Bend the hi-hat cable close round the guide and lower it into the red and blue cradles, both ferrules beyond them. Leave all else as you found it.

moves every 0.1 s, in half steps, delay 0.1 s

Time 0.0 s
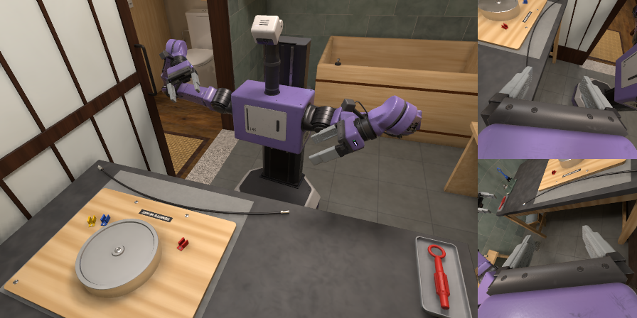C539 R437623501521552417406533498094e399656596 L541626414419556516522505597094e626638465

hold
R501500499
R507498495503496506500
R518498489506488514500
R532496483511480524500
R547496475516472536500
R562496468519462545500
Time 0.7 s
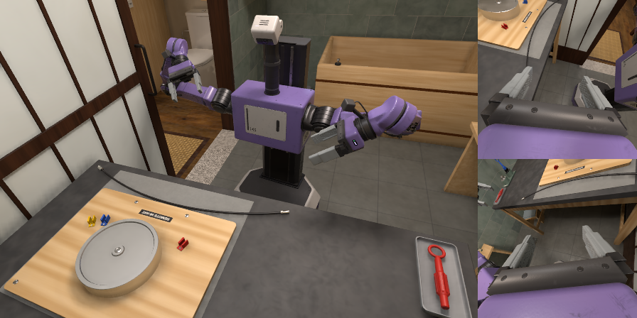C539 R441622499522558422403524491094e398650592 L541626414419556516522505597094e626638465

R576498464523454551500
R588502461528448555500
R598506462531444558500
R602512463531442558500
R605518466531442555500e560384411
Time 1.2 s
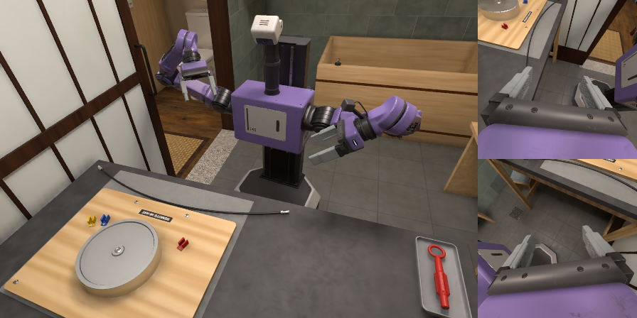C539 R458623492519579442409493460094e402628577 L541626414419556516522505597094e626638465

R599522472529446551500
R590524477527450544500
R577522481523458537500
R562520486520466529500
R544514491512476519500
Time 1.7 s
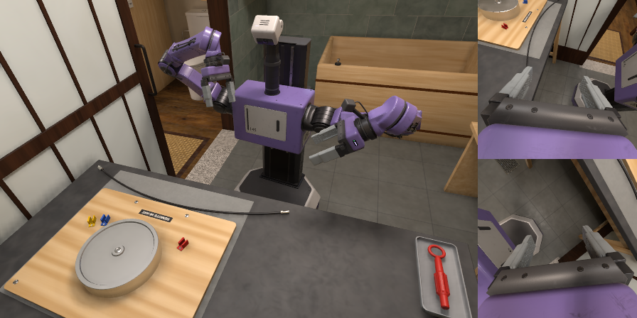C539 R475627487509592462432478430094e415611562 L542626414419556516522505597094e626638465

R525510496507486510500
hold
R503502500501498501500
hold
hold
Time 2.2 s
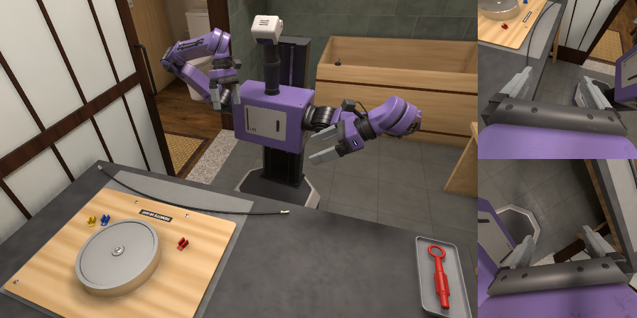C539 R478628487507594466437477426094e418609559 L541626414419556516522505597094e626638465

hold
hold
B500500503
B500500511
B501500522
L503500500 B501500533
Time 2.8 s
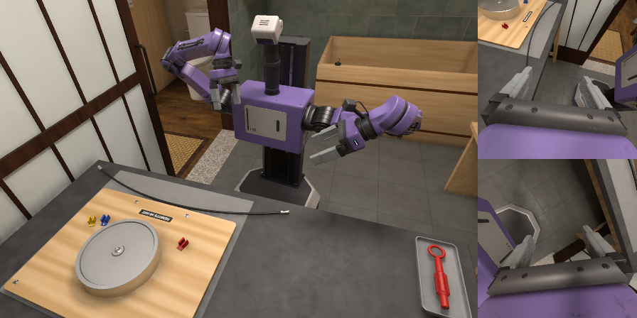C539 R478628486507594466438477425094e418609558 L543626414418556515522505598094e627638466

L503500500 B501500542
B501500551
B502500560
R503500500 L503500500 B502500567
L503500500 B502500574
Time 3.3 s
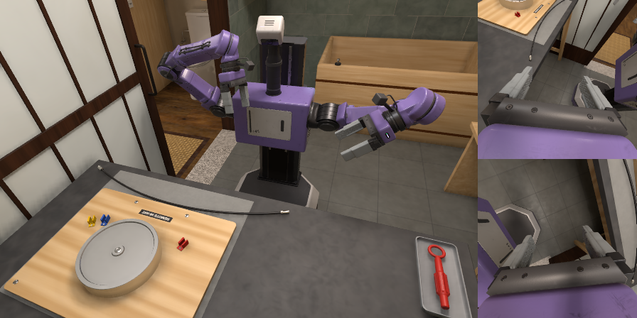C539 R491628478513594467452477415094e419609535 L567626419417556501504505600094e642639487

B502500579
B502500583
B502500585
R500500500500498500500 B502500586
B502500587
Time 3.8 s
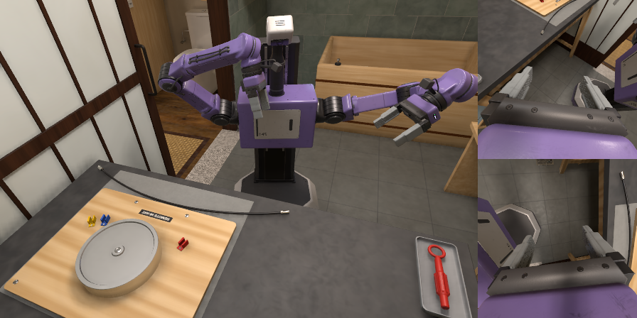C539 R514628470522594473478477405094e429608503 L604626434420556477476505597094e656639522

B502500585
B502500583
B503500579
B502500574
B502500567
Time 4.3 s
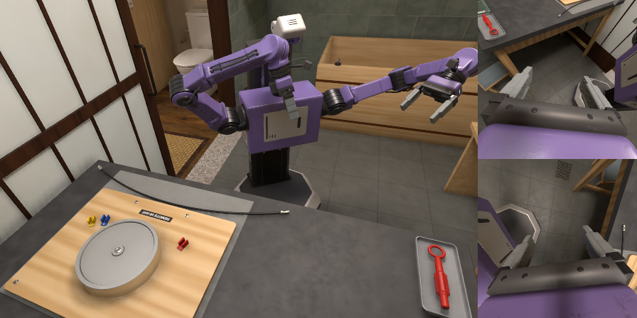C539 R539628468529594480507477403094e447608476 L635626460430556455449505586094e660639559

B501500559
B502500551
R499500499 L499500499 B501500541
B501500532
R497500500500502500500 L497500497 B500500521
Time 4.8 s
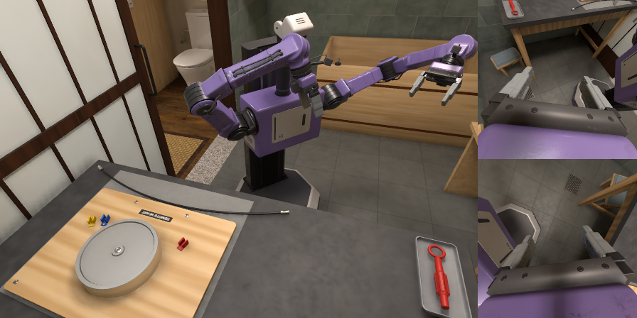C539 R554628471532594486525477406094e461609463 L650626481440556443434505575094e657639581

B501500511
R496500499 B502500499
B505500489
R500500497 B508500478
R500500497 L498500496 B513500467
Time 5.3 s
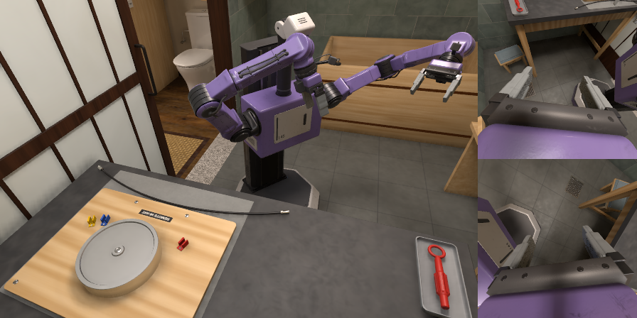C539 R555628471532594486525477406094e461609462 L651626481440556442433505574094e658639578

R500500497 B517499457
B521499448
L498500496 B524499441
B528498434
L499500499 B530498427
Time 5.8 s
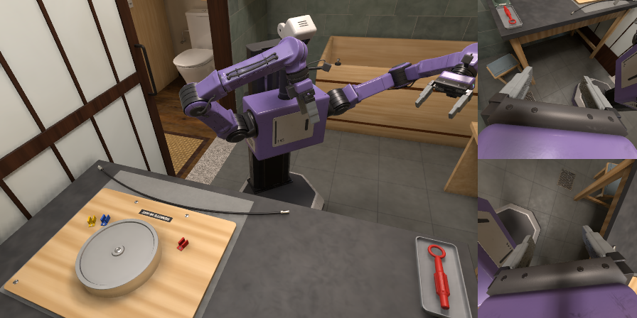C539 R545628458529594481509477403094e450609466 L642626452431556453446505584094e665638543

B532498422
R497500500 L497500497 B534497419
B535497414
B535497414
B535497415
